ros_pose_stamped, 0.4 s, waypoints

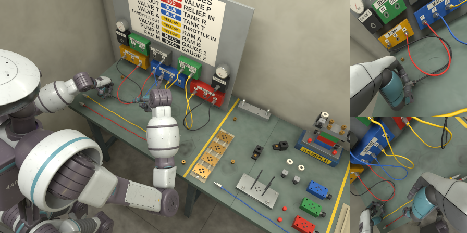R 581 -13 968, -14 90 -41, 39 -33 -86, 15, tips 21 33 153, 23 83 155, 9 54 93. L 618 271 816, 4 0 -100, -98 -19 -4, 2, tips 24 -42 133, 27 -72 135, 9 -56 79. Base. Camera -68 -651 2067, 50 32 -80, 56 -83 2
right_pose: {position: {x: 0.5807, y: -0.0126, z: 0.9684}, orientation: {x: -0.813, y: -0.206, z: -0.051, w: 0.542}}
right_gripper: {position: 0.0150}
right_thumb: {thumb_x: 0.0214, thumb_y: 0.0332, thumb_z: 0.1529}
right_index: {index_x: 0.0230, index_y: 0.0831, index_z: 0.1547}
right_middle: {middle_x: 0.0088, middle_y: 0.0541, middle_z: 0.0929}
left_pose: {position: {x: 0.6180, y: 0.2712, z: 0.8159}, orientation: {x: -0.772, y: 0.635, z: -0.015, w: 0.012}}
left_gripper: {position: 0.0015}
left_thumb: {thumb_x: 0.0244, thumb_y: -0.0417, thumb_z: 0.1325}
left_index: {index_x: 0.0273, index_y: -0.0717, index_z: 0.1352}
left_middle: {middle_x: 0.0086, middle_y: -0.0556, middle_z: 0.0787}
base: {forward: 0.0000, left: 0.0000, turn_left: 0.000}

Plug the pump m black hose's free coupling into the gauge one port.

right_pose: {position: {x: 0.5803, y: -0.0126, z: 0.9685}, orientation: {x: -0.813, y: -0.206, z: -0.051, w: 0.542}}
right_gripper: {position: 0.0149}
right_thumb: {thumb_x: 0.0216, thumb_y: 0.0333, thumb_z: 0.1529}
right_index: {index_x: 0.0229, index_y: 0.0834, index_z: 0.1547}
right_middle: {middle_x: 0.0087, middle_y: 0.0540, middle_z: 0.0923}
left_pose: {position: {x: 0.5998, y: 0.2646, z: 0.8453}, orientation: {x: -0.732, y: 0.679, z: -0.054, w: 0.034}}
left_gripper: {position: 0.0000}
left_thumb: {thumb_x: 0.0257, thumb_y: -0.0500, thumb_z: 0.1290}
left_index: {index_x: 0.0288, index_y: -0.0627, index_z: 0.1299}
left_middle: {middle_x: 0.0087, middle_y: -0.0548, middle_z: 0.0793}
